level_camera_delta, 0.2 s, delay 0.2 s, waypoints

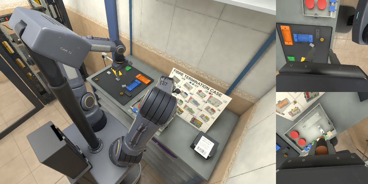R 152 716 486, 0 100 0, 30 0 -95, 29. L -106 669 734, -1 100 0, -69 -1 -72, 46. Base. Camera 902, 2 76 65, 100 -2 0

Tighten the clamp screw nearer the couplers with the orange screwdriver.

R503503499500582500471 L500500499501500500500 B500500500
